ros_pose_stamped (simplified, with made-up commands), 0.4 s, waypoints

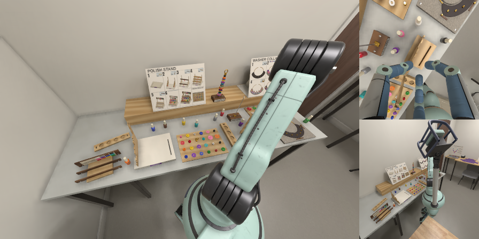R 37 -592 1011, -8 -13 -99, -86 52 0, 29, tips 0 -23 147, 19 11 147, -19 11 146. Base. Head -43 49. Camera 27 156 1557, 48 -45 -75, -68 -73 0
pose: {position: {x: 0.0374, y: -0.5922, z: 1.0114}, orientation: {x: 0.490, y: -0.868, z: 0.036, w: 0.068}}
gripper: {position: 0.0293}
thumb: {thumb_x: 0.0000, thumb_y: -0.0231, thumb_z: 0.1465}
index: {index_x: 0.0195, index_y: 0.0112, index_z: 0.1466}
middle: {middle_x: -0.0194, middle_y: 0.0113, middle_z: 0.1464}
base: {forward: 0.0000, left: 0.0000, turn_left: 0.000}
head: {pan: -0.751, tilt: 0.851}

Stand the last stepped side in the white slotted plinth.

pose: {position: {x: 0.0357, y: -0.6073, z: 0.9066}, orientation: {x: 0.490, y: -0.868, z: 0.041, w: 0.071}}
gripper: {position: 0.0294}
thumb: {thumb_x: 0.0000, thumb_y: -0.0221, thumb_z: 0.1465}
index: {index_x: 0.0185, index_y: 0.0112, index_z: 0.1466}
middle: {middle_x: -0.0190, middle_y: 0.0109, middle_z: 0.1464}
base: {forward: 0.0000, left: -0.0001, turn_left: 0.000}
head: {pan: -0.749, tilt: 0.851}
